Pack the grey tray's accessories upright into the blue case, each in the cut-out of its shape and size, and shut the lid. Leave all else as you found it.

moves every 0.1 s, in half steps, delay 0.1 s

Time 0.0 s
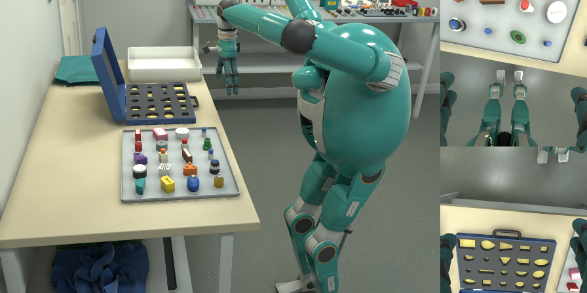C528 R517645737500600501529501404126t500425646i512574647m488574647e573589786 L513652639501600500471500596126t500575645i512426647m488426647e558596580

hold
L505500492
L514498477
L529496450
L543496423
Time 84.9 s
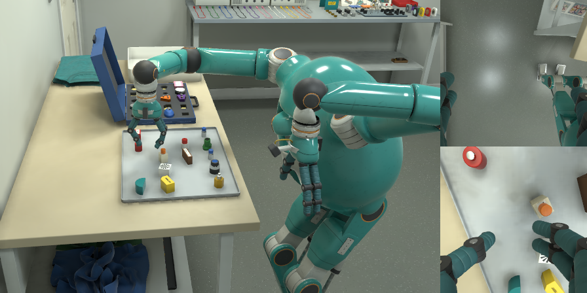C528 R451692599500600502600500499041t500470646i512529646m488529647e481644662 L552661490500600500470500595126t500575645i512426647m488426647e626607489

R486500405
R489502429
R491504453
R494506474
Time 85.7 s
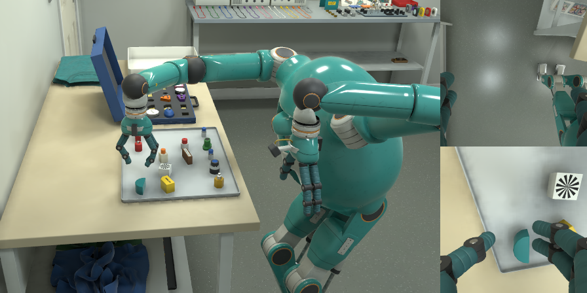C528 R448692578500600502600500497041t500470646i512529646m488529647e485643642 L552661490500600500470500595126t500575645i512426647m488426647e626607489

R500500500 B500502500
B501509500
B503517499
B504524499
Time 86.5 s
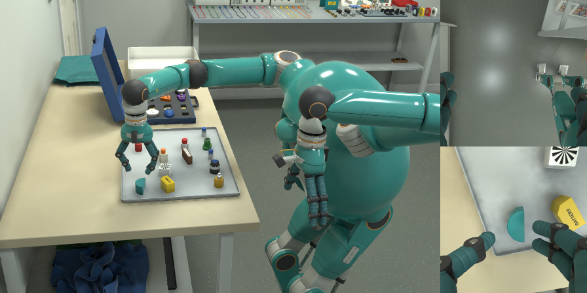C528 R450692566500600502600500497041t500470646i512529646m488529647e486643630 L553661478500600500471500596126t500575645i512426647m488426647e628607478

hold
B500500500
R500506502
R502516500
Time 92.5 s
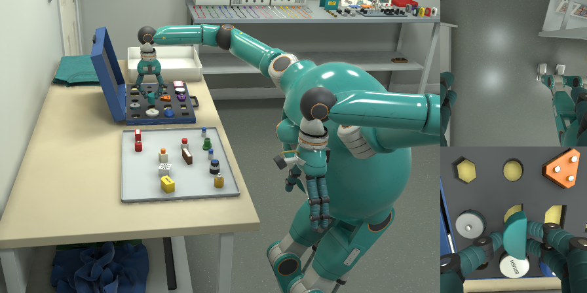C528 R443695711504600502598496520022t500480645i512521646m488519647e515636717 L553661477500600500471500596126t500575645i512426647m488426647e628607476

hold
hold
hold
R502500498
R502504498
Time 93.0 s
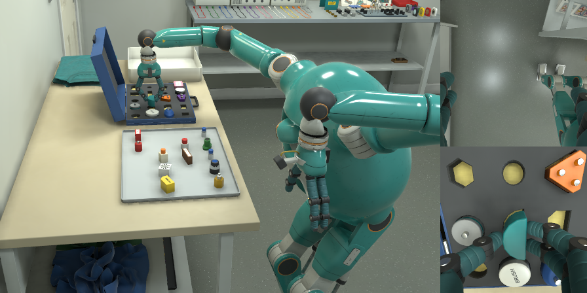C528 R443697711504600502598496520022t500480645i512521646m488519647e515636717 L553661477500600500471500596126t500575645i512426647m488426647e628607476

R500506496
R500508496
R500508496500498500500
R500510498
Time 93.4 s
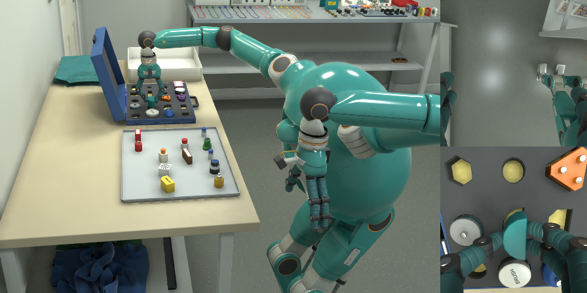C528 R443698711504600502598496520022t500480645i512521646m488519647e515637717 L553661477500600500471500596126t500575645i512426647m488426647e628607476

R500510498
R500510500
R500510500
R500510500
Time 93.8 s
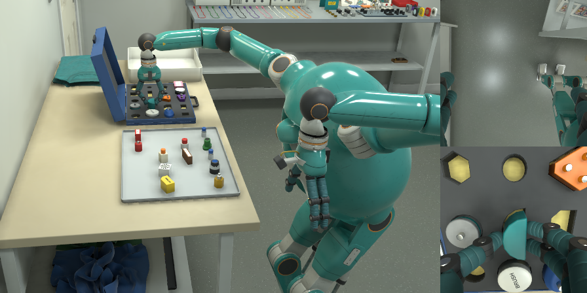C528 R443700710504600502598496520022t500480645i512521646m488519647e515638717 L553661477500600500471500596126t500575645i512426647m488426647e628607476

R500510500
R500510500
R500508500
hold
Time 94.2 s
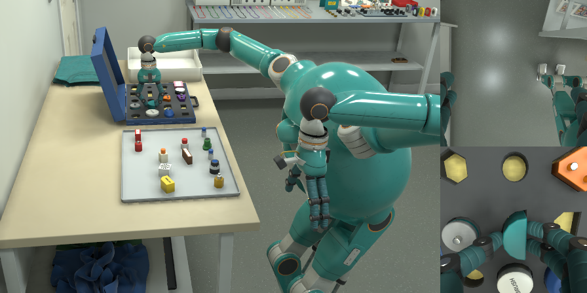C528 R443703710504600502598496520022t500480645i512521646m488519647e515638717 L553661477500600500471500596126t500575645i512426647m488426647e628607476

hold
hold
Rt500504499i500497499m500495499
Rt500499500i500499500m500499500
Rt500499500i500502500m500501500
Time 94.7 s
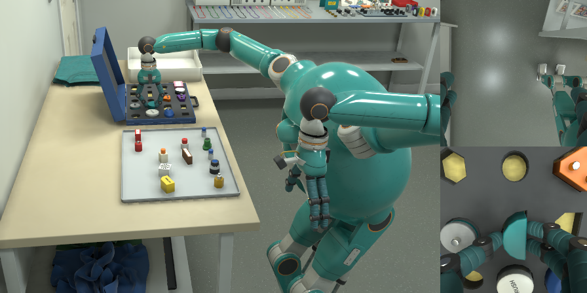C528 R443703710504600502598496520023t500480646i512521646m488520647e515638717 L553661477500600500471500596126t500575645i512426647m488426647e628607476

Rt500498500i500503500m500503500
Rt500497500i500504500m500504500
Rt500494500i500505500m500507500
Rt500495500i500503500m500505499
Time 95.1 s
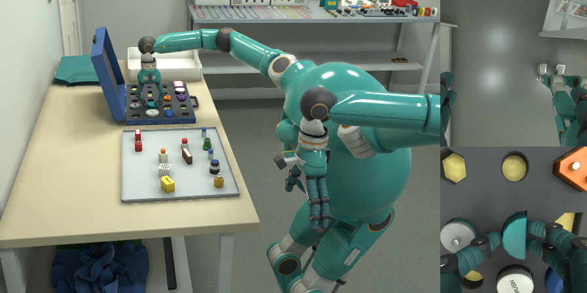C528 R443703710504600502598496520031t500476646i512525646m488524648e515638717 L553661477500600500471500596126t500575645i512426647m488426647e628607476

Rm500503499
hold
hold
R500490500
R500476498
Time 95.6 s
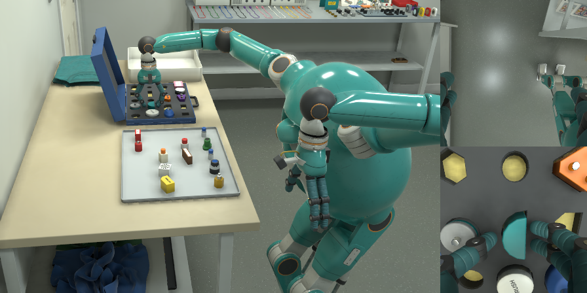C528 R443702710504600502598496520037t500472646i512526646m488527647e515638717 L553661477500600500471500596126t500575645i512426647m488426647e628607476

R505460480
R511450449e504474500 Le500500500
R516456415500496500500
R521474390500494500500
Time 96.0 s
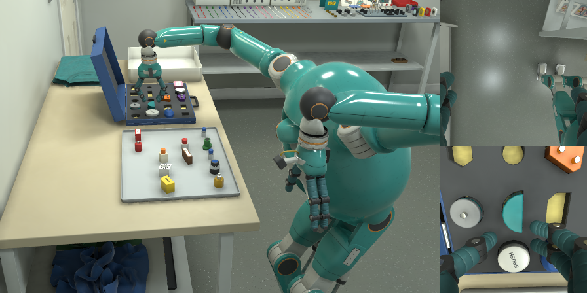C528 R445693700503600502598497521037t500472646i512526646m488527647e516634717 L553660477500600500471500596126t500575645i512426647m488426647e628607476

R524490376500492500500
R523496372498490500500
R526500374498488500500
R526500374498488500500
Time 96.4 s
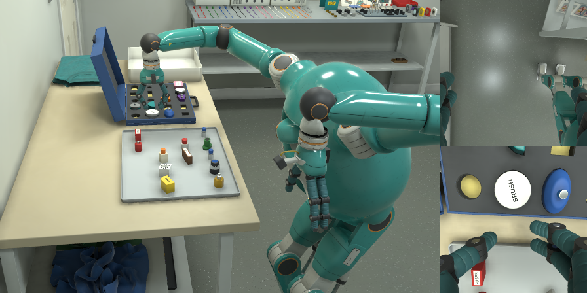C528 R449691677502600502596497527037t500472646i512526646m488527647e513635715 L553661477500600500471500596126t500575645i512426647m488426647e628607476

R525500372498490500500
R525500372498490500500
R524500374498490500500e450516445
R524498374498488500500e447512433
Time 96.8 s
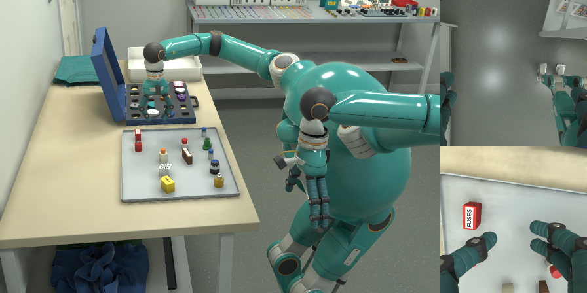C528 R455691646501600502593499536037t500472646i512526646m488527647e501640703 L553661477500600500471500596126t500575645i512426647m488426647e628607476

R526498374500488500500
R526500374500490500500
R524502374498490500500
R523500372498490500500
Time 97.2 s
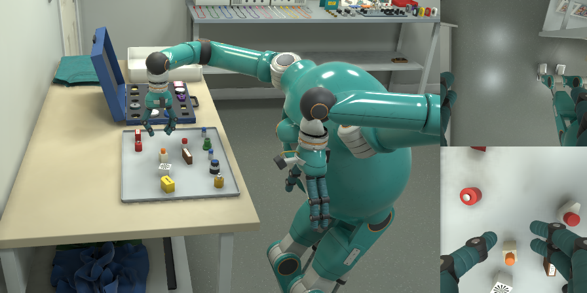C528 R460691622500600502591499542037t500472646i512526646m488527647e493642691 L553661477500600500471500596126t500575645i512426647m488426647e628607476

R524500374498490500500
R526500374498488502500
R524498374498488502500
R524500376500490502500
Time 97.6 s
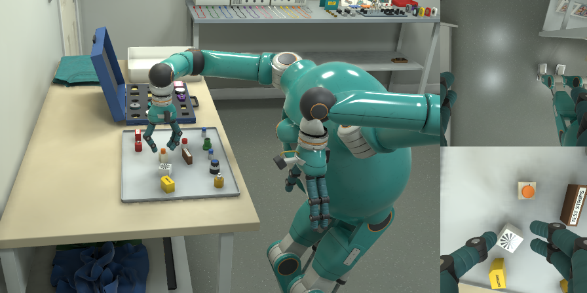C528 R465691595499600501587500550037t500472646i512526646m488527647e485645669 L553661477500600500471500596126t500575645i512426647m488426647e628607476

R522502386500494500500
R520504402498496500500
R513510431
R507516459
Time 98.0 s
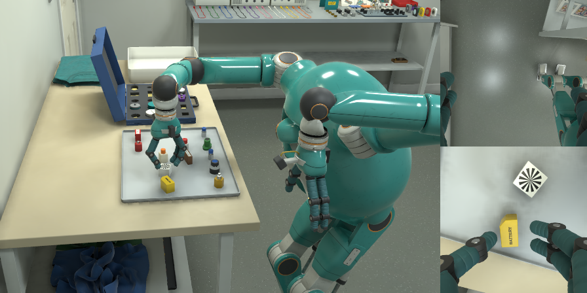C528 R470692571499600501584500554037t500472646i512526646m488527647e484645643 L553661477500600500471500596126t500575645i512426647m488426647e628607476

R503516480
hold
hold
hold
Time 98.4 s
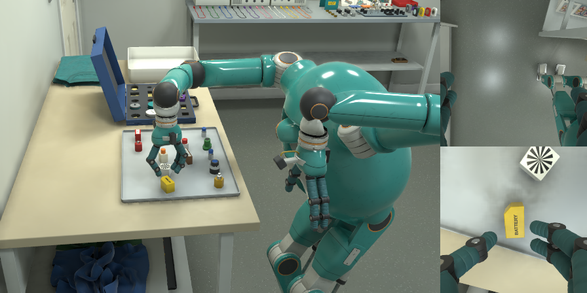C528 R470694568499600501584500554037t500472646i512526646m488527647e484646640 L553661477500600500471500596126t500575645i512426647m488426647e628607476

R500510502t500498500i500502500m500501500
R500522502
R500536502502500500500
R500542500m500501500
R500536500
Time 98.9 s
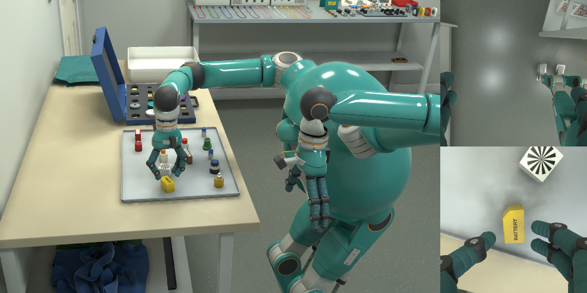C528 R470698568499600501584500554040t500471646i512528646m488527647e484649641 L553661477500600500471500596126t500575645i512426647m488426647e628606476

R500524500
R500512500
hold
hold
